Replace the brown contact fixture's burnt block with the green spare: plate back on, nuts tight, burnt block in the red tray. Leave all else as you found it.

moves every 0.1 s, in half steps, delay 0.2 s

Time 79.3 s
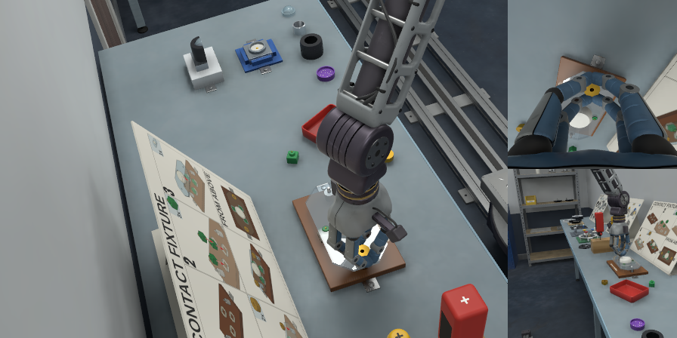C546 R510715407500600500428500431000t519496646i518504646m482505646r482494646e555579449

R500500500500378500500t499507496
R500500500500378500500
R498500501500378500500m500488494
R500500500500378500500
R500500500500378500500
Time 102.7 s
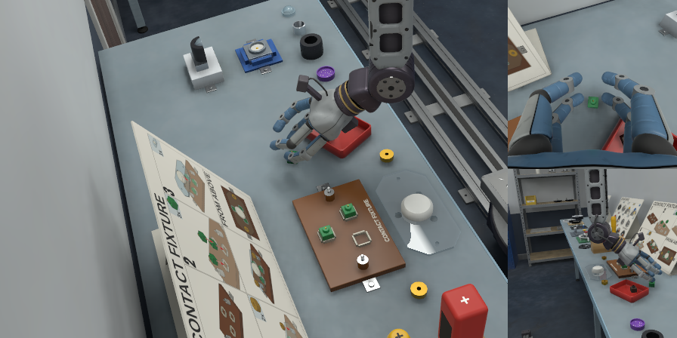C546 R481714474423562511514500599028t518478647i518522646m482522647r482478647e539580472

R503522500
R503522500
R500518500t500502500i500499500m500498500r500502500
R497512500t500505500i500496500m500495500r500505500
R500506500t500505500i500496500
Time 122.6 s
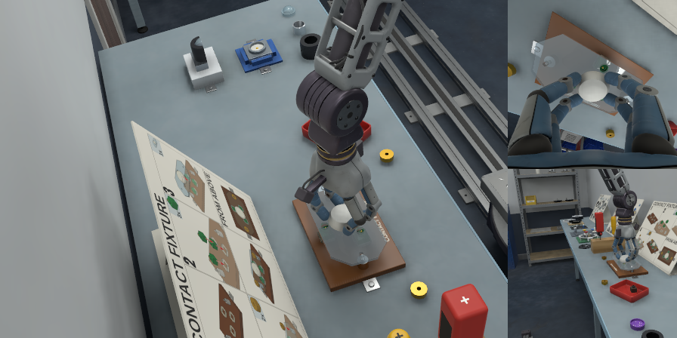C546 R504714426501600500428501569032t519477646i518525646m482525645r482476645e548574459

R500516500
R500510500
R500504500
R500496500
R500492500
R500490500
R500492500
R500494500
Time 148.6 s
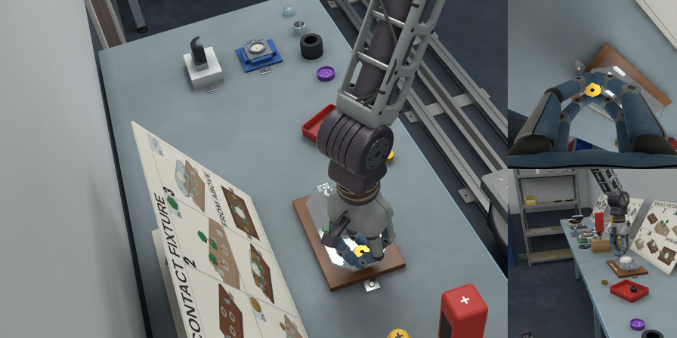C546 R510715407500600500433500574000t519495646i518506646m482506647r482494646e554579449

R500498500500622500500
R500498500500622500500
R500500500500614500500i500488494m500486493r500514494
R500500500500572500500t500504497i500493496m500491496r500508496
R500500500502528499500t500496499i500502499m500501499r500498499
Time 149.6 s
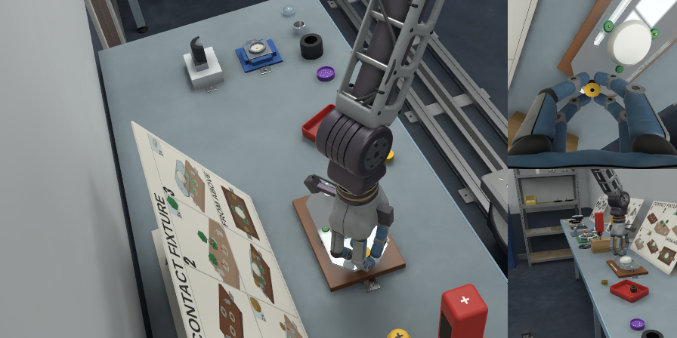C546 R510715407500600500557500582011t519486646i518513646m482513646r482487646e554579449

R500500500500450500500
R500500500500406500500
R500500500500384500500
R500500500500378500500
R500500500500378500500
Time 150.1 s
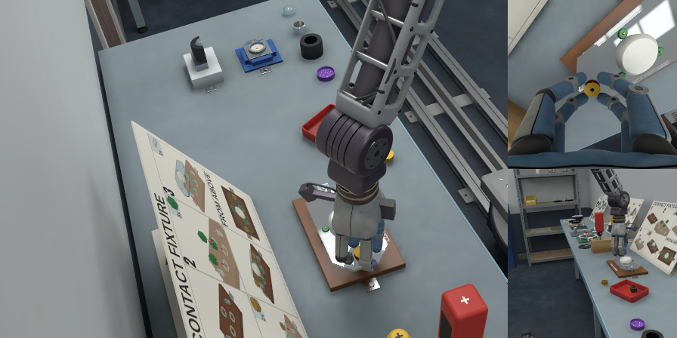C546 R510715407500600500525500597014t519485647i518515646m482515647r482485647e554579449

R500500500500378500500
R500500500499378498500
R500500500499378498500
R500500500498380501500
R500500500498380501500
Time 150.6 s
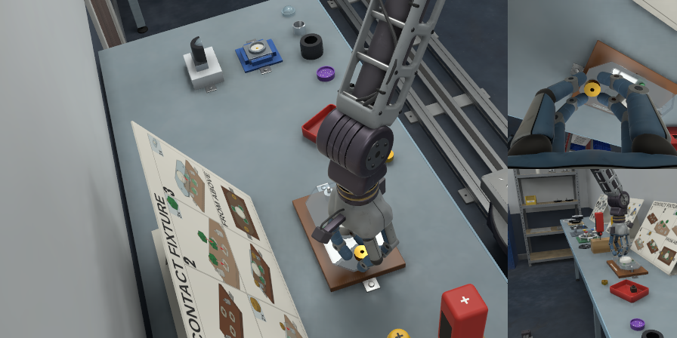C546 R510715407500600501423500564014t519485647i518515646m482515647r482485647e554579449

R500500500500378500500
R500500500500378500500
R500500500500378500500
R500500500500378500500
R500500500500378500500
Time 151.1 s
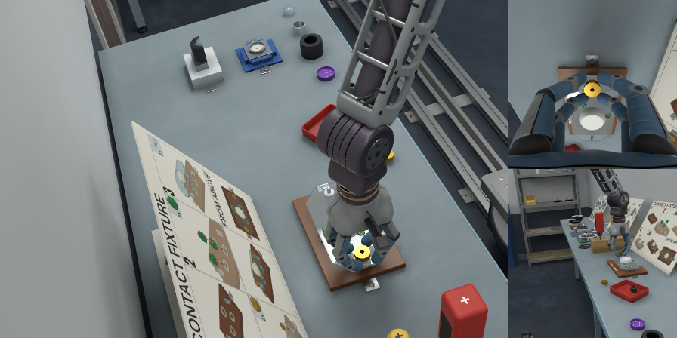C546 R510715407500600500409500459014t519485647i518515646m482515647r482485647e555579449

R501500502500380500500
R500500500500380500500
R500500500500378500500
R500500500500378500500
R500500500500378500500
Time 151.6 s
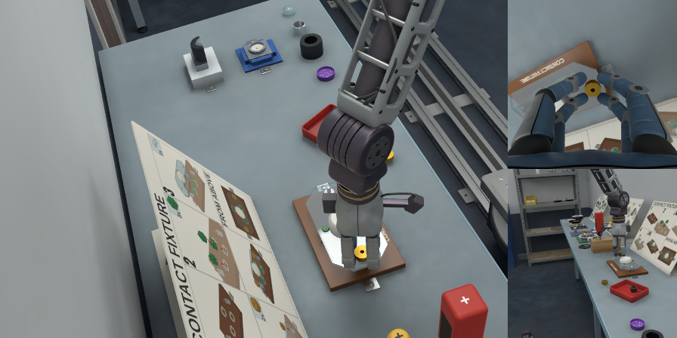C546 R510715407500600500497500400014t519485647i518515646m482515647r482485647e554579449

R500500500500378500500
R500500500500378500500t500502500i500499500m500498500r500502500
R500500500500380500500t500506500i500495500m500495500r500505500
R500500500500380500500r500505500
R500500500500378500500t500506500i500495500m500495500r500506500
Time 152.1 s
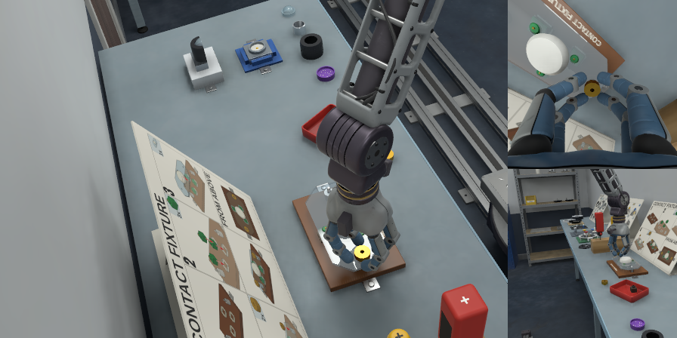C546 R510715407500600500589500455014t519485647i518515646m482515647r482485647e554579449

R500500500500386500500t500506500i500495500m500495500r500506500
R500500500498428501500t500505500i500495500m500495500r500506500
Ri500495500m500495500r500501500
R500500500500496500500t500504498i500495498m500495498r500506497
Rt500508496i500490495m500490495r500512494
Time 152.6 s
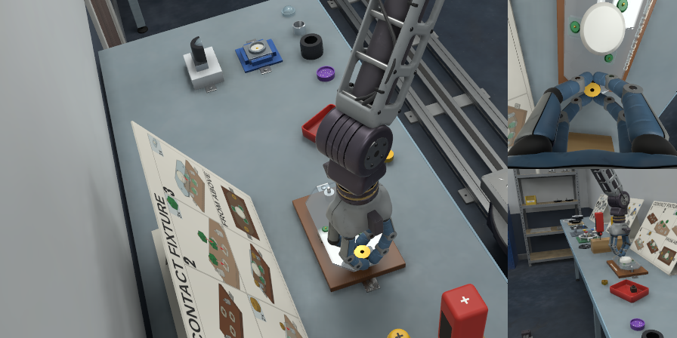C546 R510715407500600500588500548000t519494647i518509647m482508647r482492647e554579449

Rt500511495i500485493m500486493r500517493
R500500500500508500500r500516493
R500500500500550500500
R500500500500596500500
R500500500500616500500
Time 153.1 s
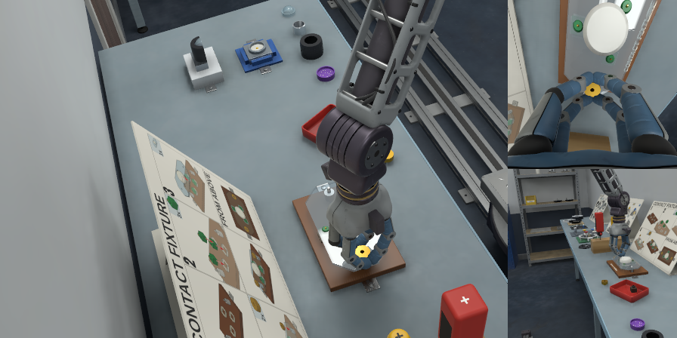C546 R510715407500600500588500548000t519496647i518507647m482506646r482495647e554579449

R500500500500620500500
R500500500502622499500
R500500500502622499500
R500500500500622500500
R500500500500622500500
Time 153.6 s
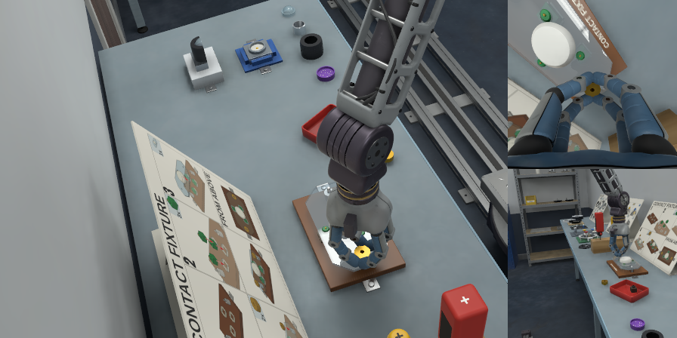C546 R510715407500600500588500452000t519496647i518507647m482506646r482495647e554579449

R500500500500622500500
R500500500500622500500
R500500500500620500500
R500500500500620500500
R500500500500622500500
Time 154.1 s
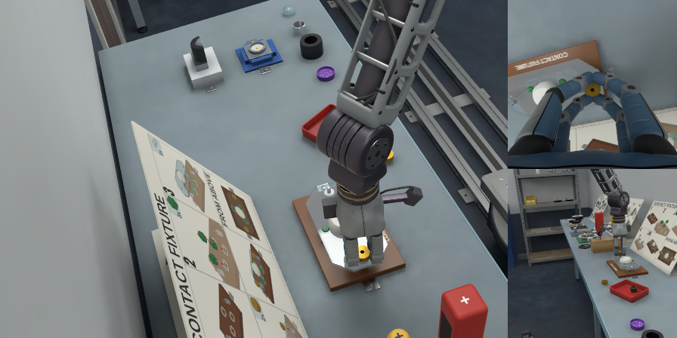C546 R510715407500600500494500400000t519496647i518507647m482506646r482495647e554579449

R500500500500622500500
R500500500500622500500
R500500500500622500500
R500500500500622500500
R500500500500620500500
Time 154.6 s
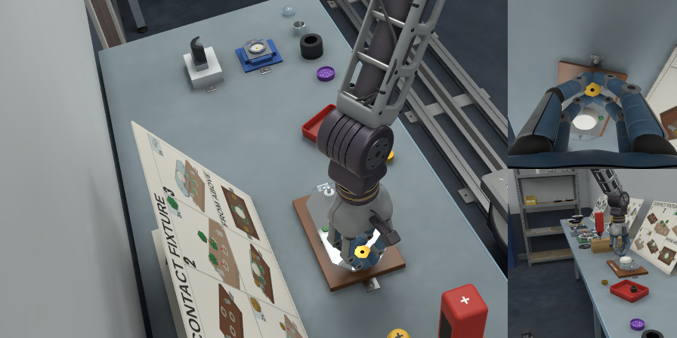C546 R510715407500600500404500472000t519496647i518507647m482506646r482495647e554579449

R500500500500620500500
R500500500500622500500
R500500500500622500500
R500500500500622500500
R500500500500622500500
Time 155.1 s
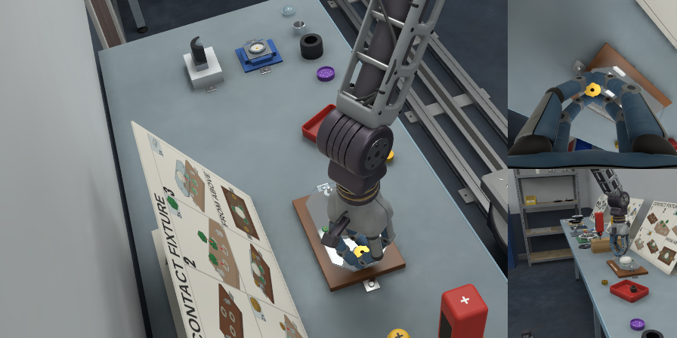C546 R510715407500600500425500566000t519496647i518507647m482506646r482495647e554579449

R500500500500622500500
R500500500500620500500
R500500500502612499500r500514493
R500500500502574499500t499505497i500491496m500492496r500508496
R500500500500530500500t499496499i500501499m500502499r500498499
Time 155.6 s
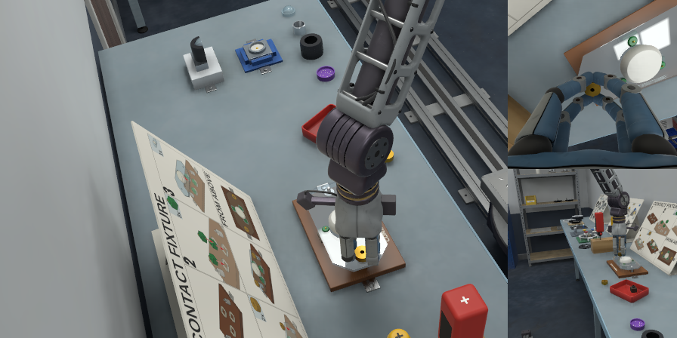C546 R510715407500600500537500593000t519496647i518507647m482506646r482495647e554579449

Rt499490500i500507500m500508500r500491500
Rt500491500i500508500m500508500r500491500
Rt500493501i500507501r500491501
Ri500504500r500496500
R500500500500492500500t500499500
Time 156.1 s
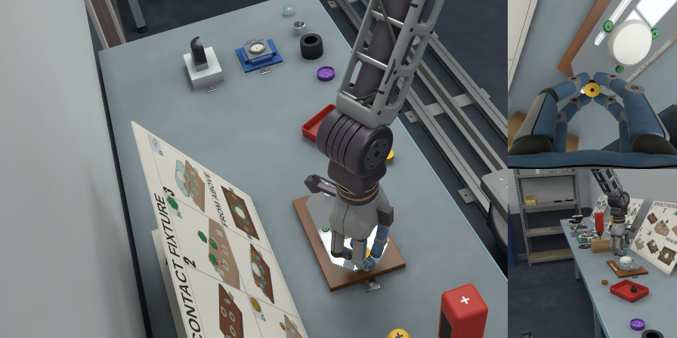C546 R510715407500600500557500582008t518487646i518512646m482512646r482489646e554579449

R500500500500450500500
R500500500500404500500
R500500500500384500500
R500500500500380500500
R500500500500378500500
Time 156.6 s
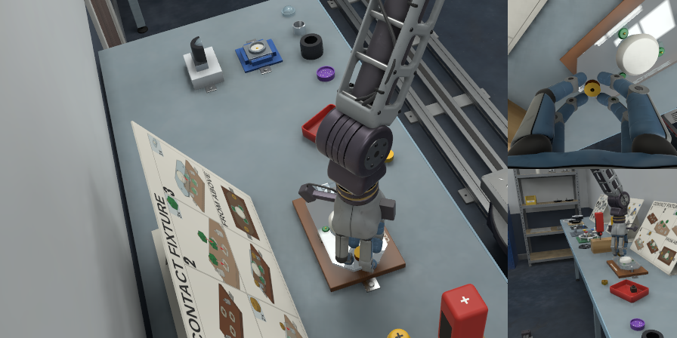C546 R510715407500600500524500597015t518485647i518515646m482515646r482485646e554579449

R500500500500378500500
R500500500498378501500
R500500500499378498500
R500500500500380500500
R500500500500380500500
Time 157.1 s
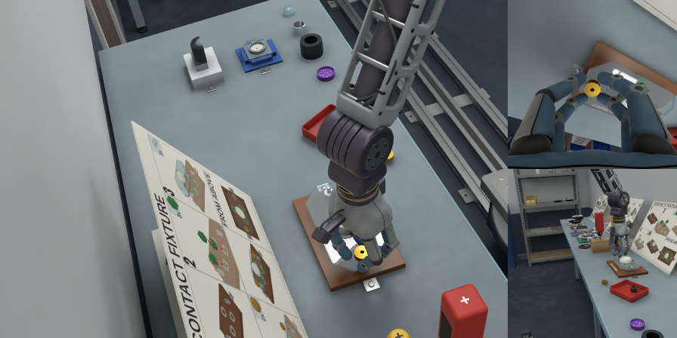C546 R510715407500600500423500564015t518485647i518515646m482515646r482485646e555579449

R500500500500378500500
R500500500500378500500
R500500500499378498500
R500500500499378498500
R498500501500380500500
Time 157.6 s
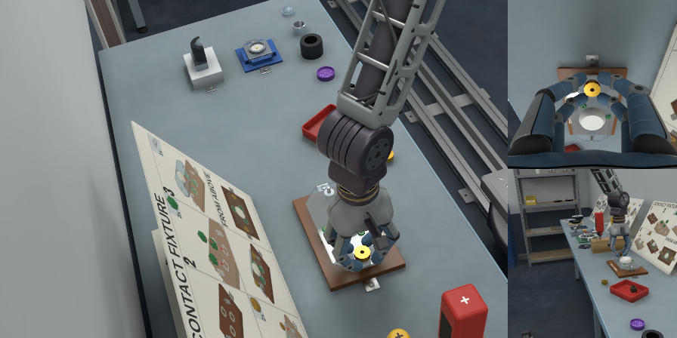C546 R510715407500600500409500459015t518485647i518515646m482515646r482485646e555579449

R500500500500380500500
R500500500500378500500
R500500500500378500500
R500500500500378500500
R500500500500378500500
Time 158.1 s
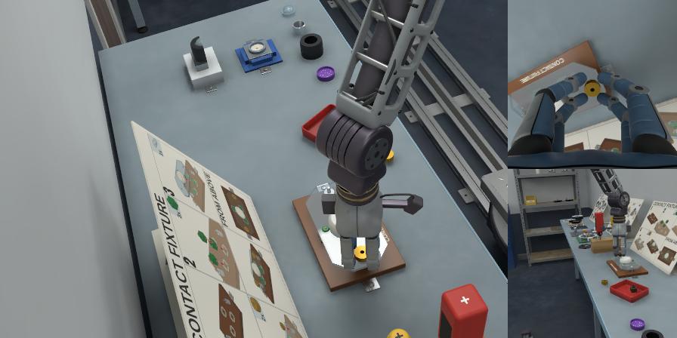C546 R510715407500600500497500400015t518485647i518515646m482515646r482485646e554580449

R500500500500378500500
R500500500500380500500t500502500i500499500m500499500r500501500
R500500500500380500500t500505500i500495500m500496500r500505500
R500500500500378500500t500505500
R500500500500378500500t500505500i500495500m500496500r500505500
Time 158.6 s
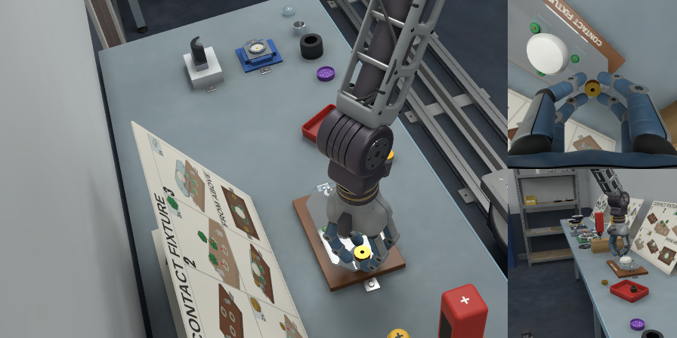C546 R510715407500600500593500464013t518486647i518515646m482514646r482485646e554579449

R500500500499386498500t500505500i500495500m500495500r500505500
R500500500499428498500t500505500i500495500r500505500
R500500500500474500500t500504500i500495500m500495500r500505500
Rt500501499i500498499m500498499r500502499
Rt500505498i500492497m500493497r500508497
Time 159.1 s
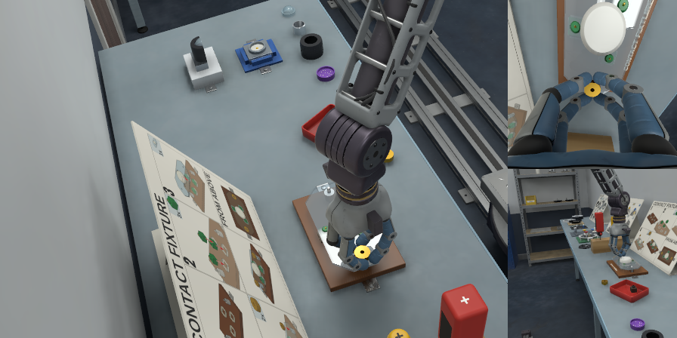C546 R510715407501600500588500548000t518493647i518508647m482509647r482491647e554580449

R500500500500508500500t500509496i500487494m500488495r500513494
R500500500500550500500m500488495
R500500500500594500500t500509496
R500500500500616500500t500507497i500490496m500491496r500510496
R500500500500622500500t500508496i500489495m500490495r500511495
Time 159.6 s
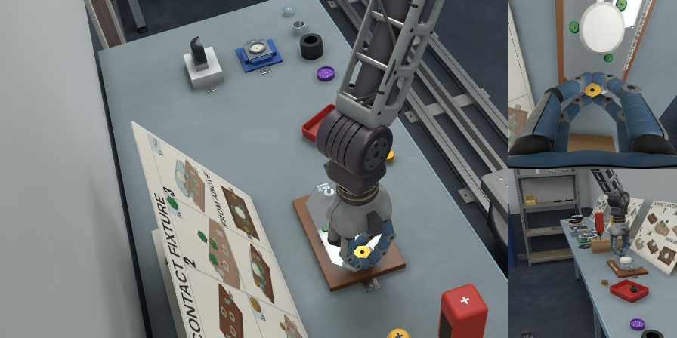C546 R510715407500600500593500536000t519495647i518506646m482506646r482494646e554580449

R500500500500622500500t500509496i500487494m500488495r500512494
R500500500500622500500t500510496m500487494r500513494
R500500500500622500500
R500500500502622499500
R500500500502620499500
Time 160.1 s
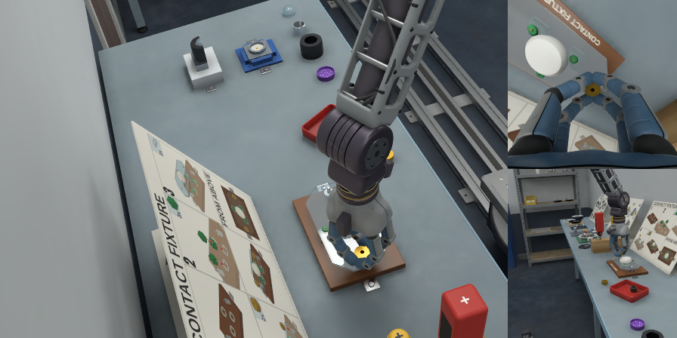C546 R510715407500600500575500433000t519495647i518506646m482506646r482494646e554579449

R500500500500620500500i500486493
R500500500500622500500
R500500500500622500500
R500500500500622500500
R500500500500622500500
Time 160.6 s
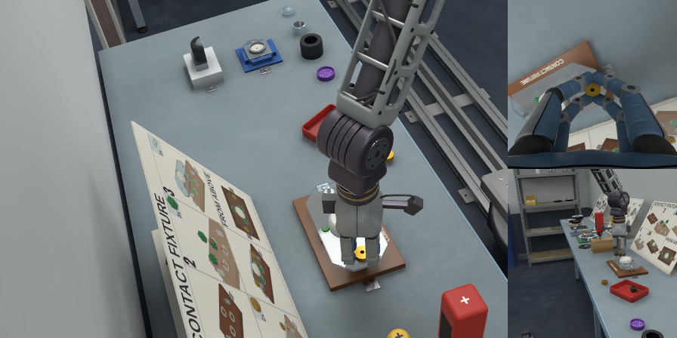C546 R510715407500600500462500408000t519495647i518506646m482506646r482495646e554580449

R500500500500622500500
R500500500500620500500
R500500500500620500500
R500500500500622500500
R500500500502622499500
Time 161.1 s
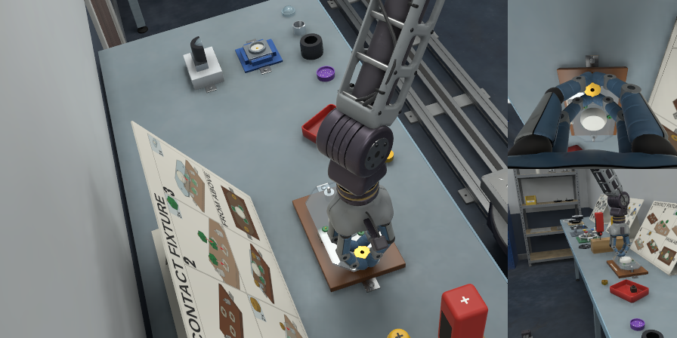C546 R510715407500600500402500483000t519495647i518506646m482506646r482495646e554579449

R500500500502622499500
R500500500500622500500
R500500500501622502500
R500500500500620500500
R500500500500620500500
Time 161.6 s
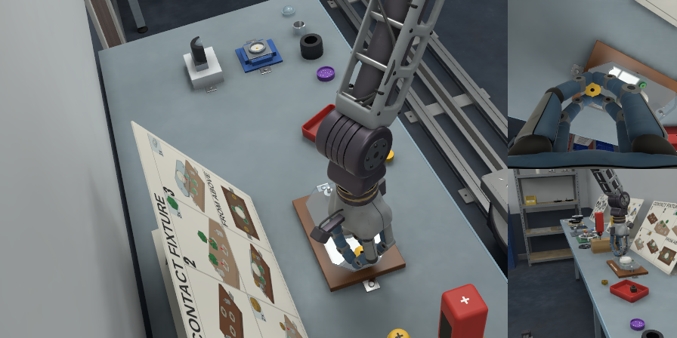C546 R510715407500600500442500581000t519495647i518506646m482506646r482495646e554580449

R500500503500622500500
R500500500502614499500i500487494
R500500500502574499500t500505497i500492496m500492496r500508496
R500500500500528500500t500496499i500501499m500502499r500498499
Rt500491500i500508500m500508500r500491500
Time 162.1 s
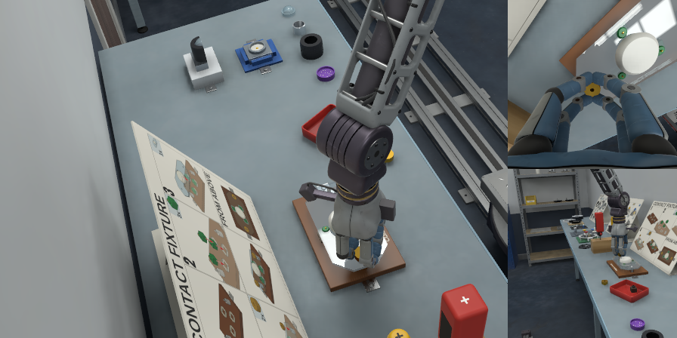C546 R510715407500600500546500589000t519495647i518506646m482506646r482494646e554580449

R500500500500500500500t500491500i500508500m500508500
Ri500508501m500507501r500492501
hold
R500500500500492500500i500501500r500499500
R500500500500450500500
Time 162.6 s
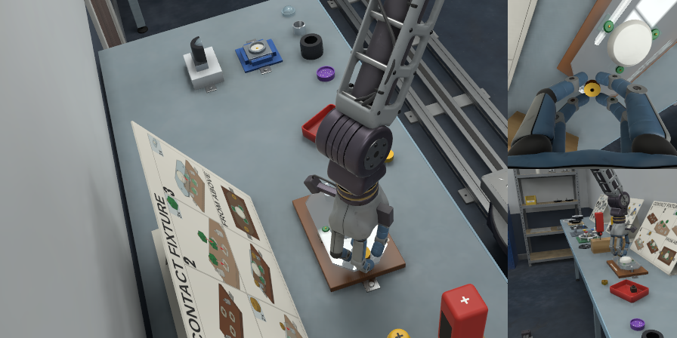C546 R510716407500600500557500582012t519486647i518514646m482513646r482486646e554580449

R500500500500406500500
R500500500500384500500
R500500500500380500500
R500500500498378501500
R500500500498378501500
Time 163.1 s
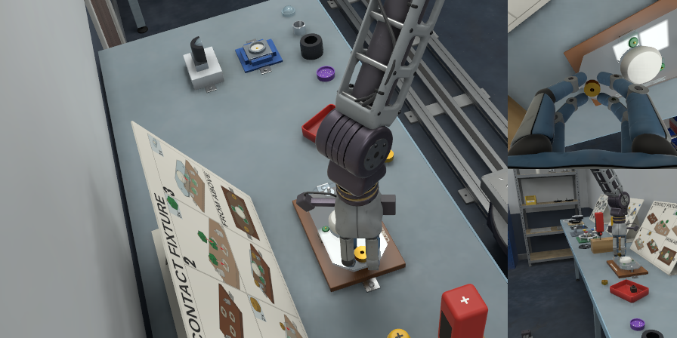C546 R510715408500600500492500600014t519485646i518515646m482515646r482485647e554580449

R500500500500378500500
R500500500500378500500
R500500500500378500500
R500498500500380500500
R500500500500380500500
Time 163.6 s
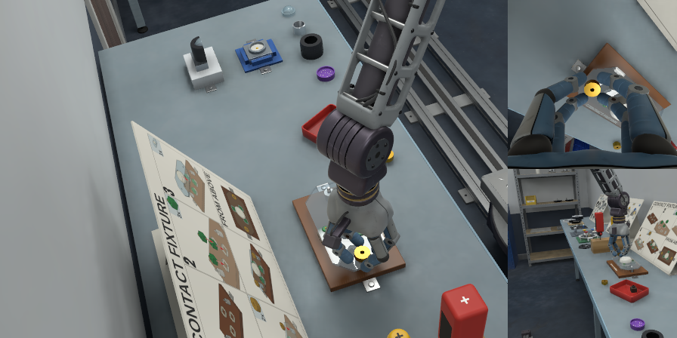C546 R510716407500600500411500545014t519485646i518515646m482515646r482485647e554580449

R500500500500378500500
R500500500500378500500
R500500500500378500500
R500500500500378500500
R500500500500378500500
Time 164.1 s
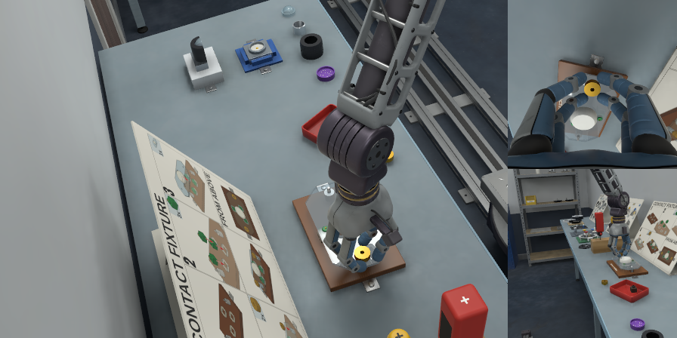C546 R510715407499600500420500440014t519485646i518515646m482515646r482485647e555579449

R500500500500378500500
R500500500500378500500
R500500500500380500500
R500500500500380500500t500502500i500499500m500499500r500502500
R500500500500378500500t500505500i500496500m500495500r500505500
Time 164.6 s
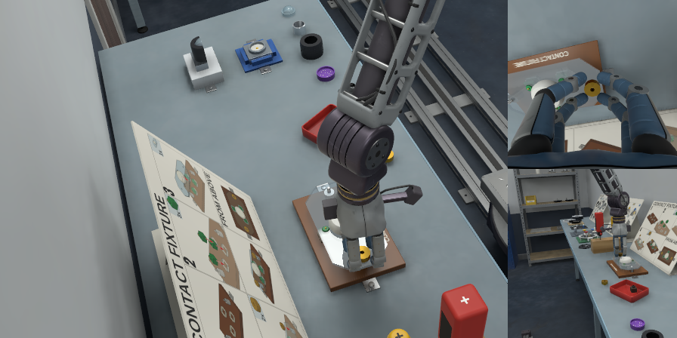C546 R510715407500600500520500402014t519485646i518515646m482515646r482485647e554579449

R500500500500378500500
R500500500500378500500t500505500i500495500m500495500r500505500
R500500500500386500500t500505500i500495500m500495500r500505500
R500500500500428500500t500505500i500495500m500495500r500505500
Rt500504500i500495500m500495500r500505500
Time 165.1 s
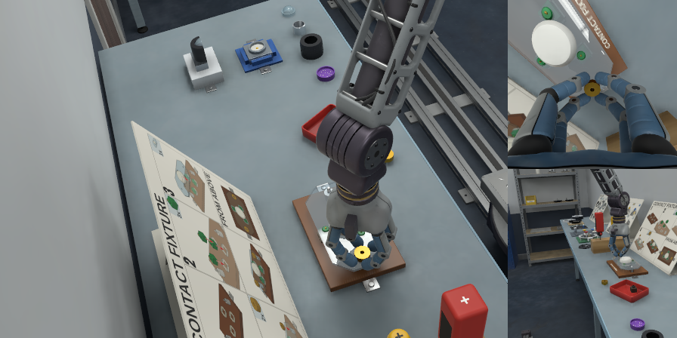C546 R510715407500600500597500476005t519490646i518511646m482510646r482490647e554579449

R500500500500496500500t500502499i500497499m500497499r500503499
Rt500507497i500490496m500490496r500510496
Rt499511495i500484492m500484492r500517492
R500500500500508500500t499512494i500482491m500483491r500518491
R500500500500550500500
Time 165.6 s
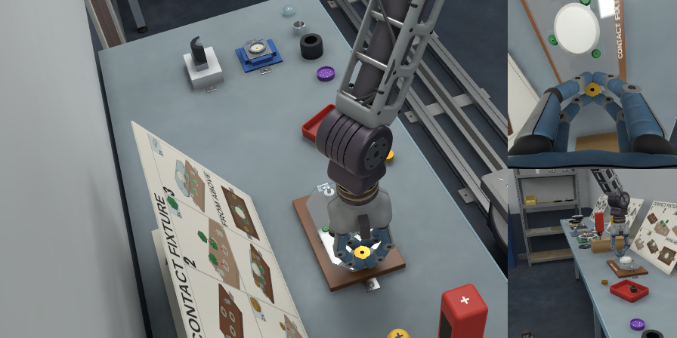C546 R510715407500600500600500508000t519494646i518507647m482506647r482493647e554580449

R500500500501596502500t500510495i500486493m500488494r500512493
R500500500501618502500t500508497i500488495m500490496r500509496
R501500502500620500500t500509496i500487494m500488495r500511495
R501500502500622500500t500510495i500485493m500487493r500513494
R500500500500622500500t500512494i500483491m500485492r500514492
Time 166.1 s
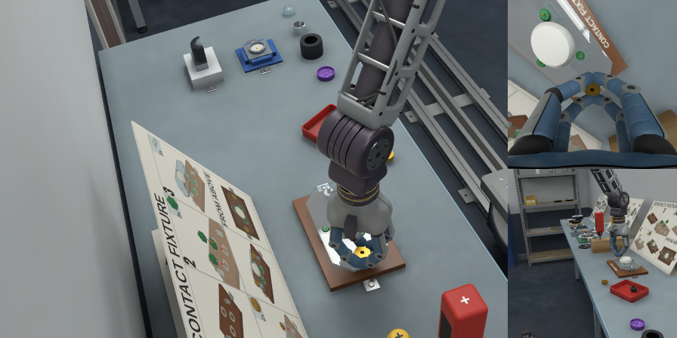C546 R510715407499600500588501452000t519495646i518506646m482504646r482497645e555580449

R500500500500622500500
R500500500500622500500
R500500500500622500500
R500500500500622500500i500483492
R500500500500622500500r500514493
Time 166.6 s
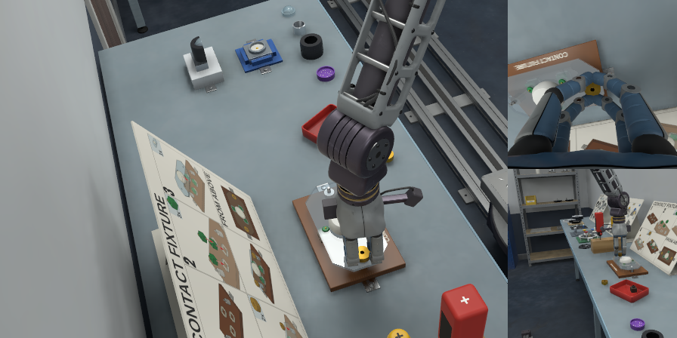C546 R510716407500600500483500401000t519495646i518506646m482505646r482497645e554580449

R500500500500622500500
R500500500500622500500
R500500500500622500500m500484492
R500500500500622500500
R500500500500622500500t499508497i500488495m500488495r500509496
